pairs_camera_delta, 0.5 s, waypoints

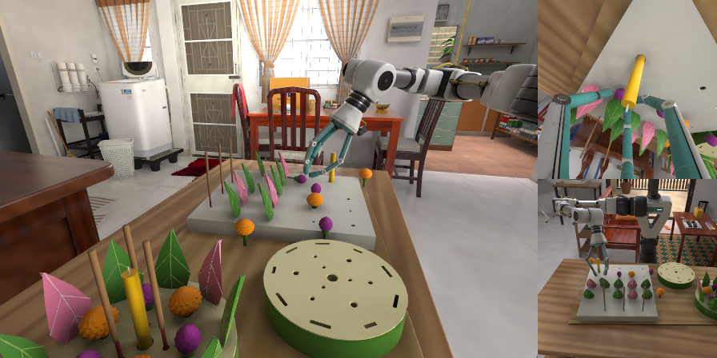R 113 -21 754, -54 81 23, 4 30 -95, 25, tips 0 -40 199, 7 4 200, -7 4 200. Camera 1105, 0 -94 -35

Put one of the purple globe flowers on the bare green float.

position x=-15 y=+22 z=+7 rotation rx=+0.4 ry=+0.0 rz=-0.1 grip=+1 thumb thumb_x=+0 thumb_y=+0 thumb_z=+0 index index_x=+0 index_y=+0 index_z=+0 middle middle_x=+0 middle_y=+0 middle_z=+0
